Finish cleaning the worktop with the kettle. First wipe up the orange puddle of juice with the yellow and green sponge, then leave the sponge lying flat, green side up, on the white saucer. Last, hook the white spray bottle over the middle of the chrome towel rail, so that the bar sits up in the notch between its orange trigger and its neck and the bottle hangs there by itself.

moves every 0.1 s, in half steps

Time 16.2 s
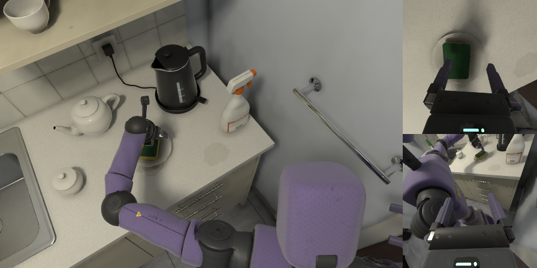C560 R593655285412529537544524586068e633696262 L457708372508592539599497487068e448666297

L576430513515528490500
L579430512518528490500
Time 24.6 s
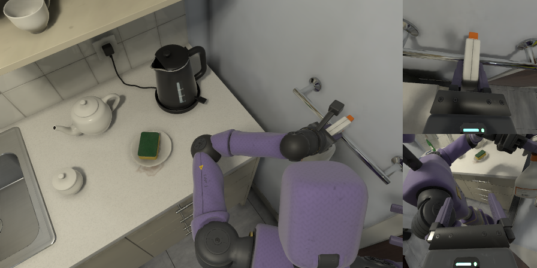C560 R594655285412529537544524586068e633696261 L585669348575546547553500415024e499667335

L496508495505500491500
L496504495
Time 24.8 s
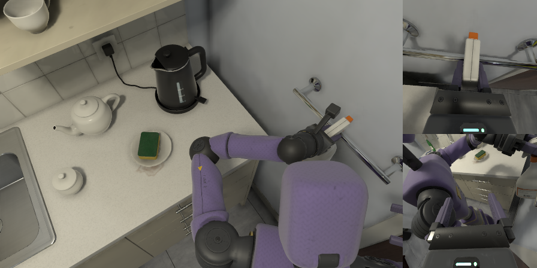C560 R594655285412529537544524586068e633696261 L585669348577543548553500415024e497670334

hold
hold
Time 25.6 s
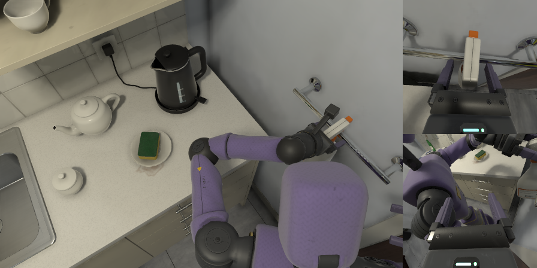C560 R594655285412529537544524586068e633696261 L584670348577544547552500415060e497670334

hold
hold
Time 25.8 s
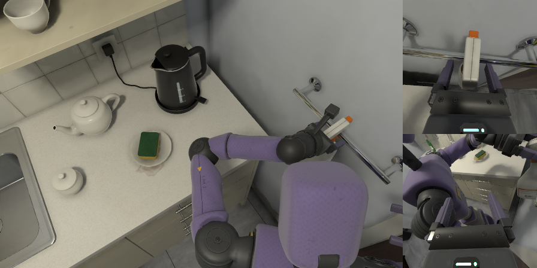C560 R594655285412529537544524586068e633696262 L584670348577544547552500415060e497670334

hold
L487490490
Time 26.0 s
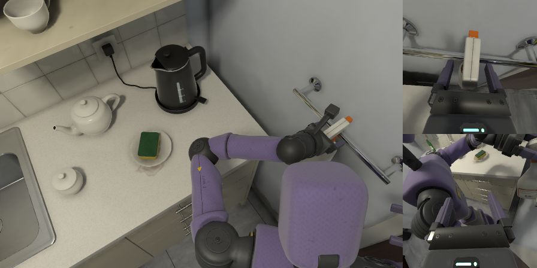C560 R594655285412529537544524586068e633696262 L584670347577544547552500415060e497670334

L472480481
L452464471e465472496
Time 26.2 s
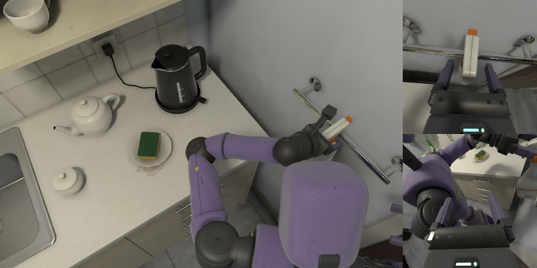C560 R594655285412529537544524586068e633696262 L580667345577544547552500415060e495669334

L436452462
L429448455
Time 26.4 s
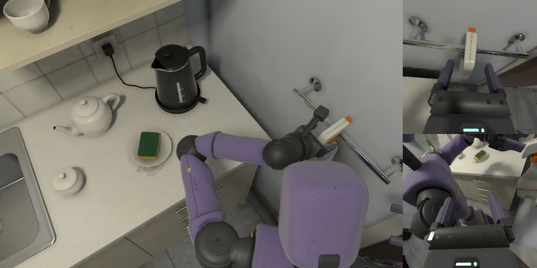C560 R594655285412529537544524587068e633696262 L573661341577543547552500415060e489665333

L432450457
L449462468
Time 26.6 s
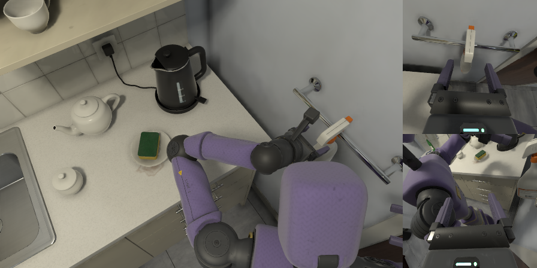C560 R594655285412529537544524587068e633696262 L566656336577543547552500415060e484661332

L468476479
L484488488
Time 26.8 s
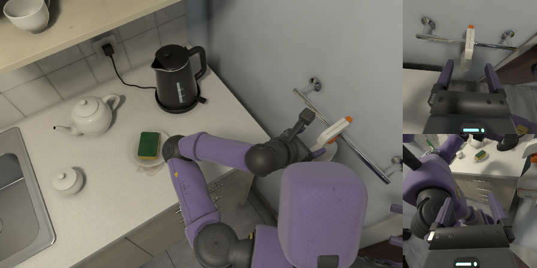C560 R594655285412529537544524587068e633696262 L564654335577543547552500415060e481660330

hold
hold
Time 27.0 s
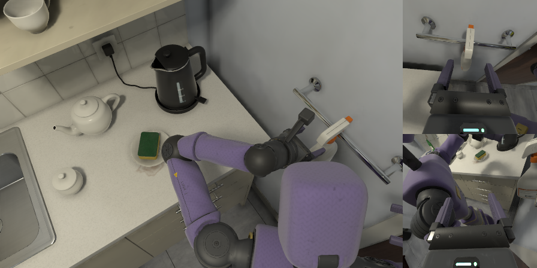C560 R594655285412529537544524586068e633696262 L563654335577544547552500415060e481659330

hold
hold
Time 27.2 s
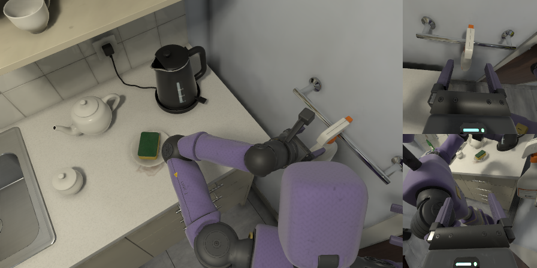C560 R594655285412529537544524586068e633696262 L563654335577544547552500415060e481659330

L497498498
hold
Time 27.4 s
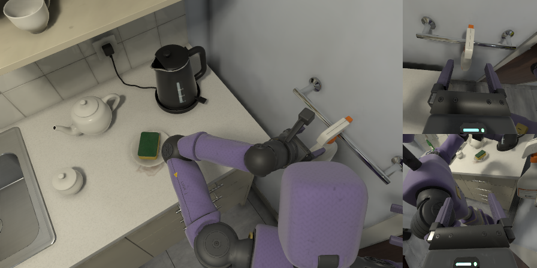C560 R594655285412529537544524586068e633696262 L563654335577544547552500415060e481659330

hold
hold
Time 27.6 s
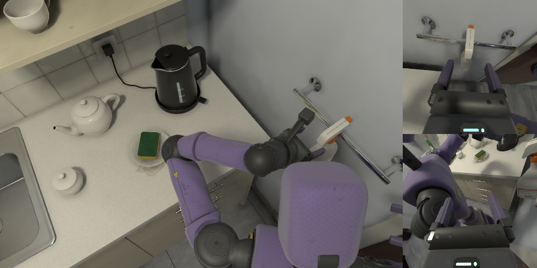C560 R594655285412529537544524586068e633696262 L563654335577544547552500415060e481659330

hold
hold
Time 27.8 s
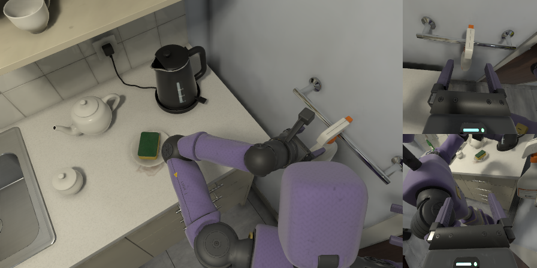C560 R594655285412529537544524586068e633696262 L563654335577544547552500415060e481659330

hold
hold
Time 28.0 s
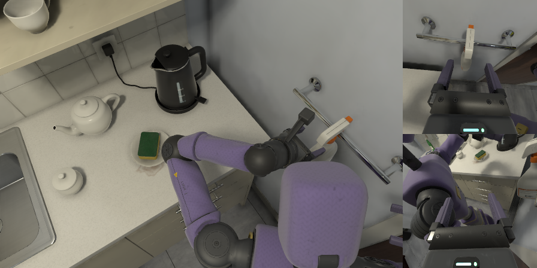C560 R594655285412529537544524586068e633696262 L563654335577544547552500415060e481659330

hold
hold
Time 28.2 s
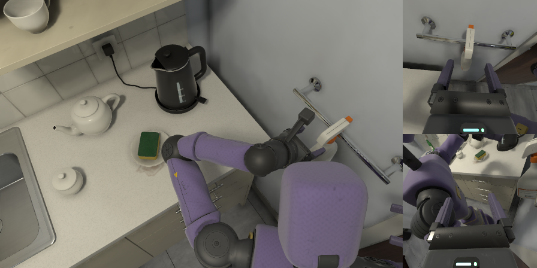C560 R594655285412529537544524586068e633696262 L563654335577544547552500415060e481659330

done
